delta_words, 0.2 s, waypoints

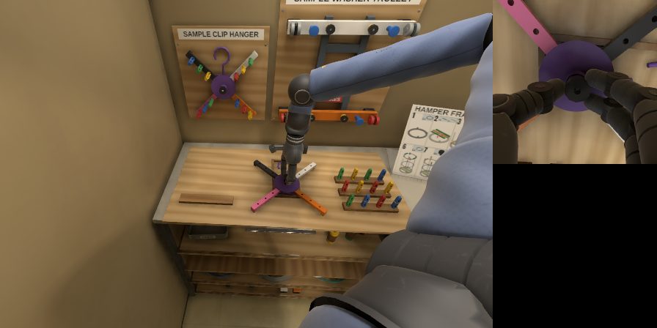R 160 646 638, -1 100 0, 3 0 100, 21, tips 0 -22 176, 15 21 178, -15 22 178. Base. Head -32 41. Camera 1544, 0 67 74, 100 1 0

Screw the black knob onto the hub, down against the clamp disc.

R down 1 tipaway 0 open 13t500493500i500507500m500504500 B501499500
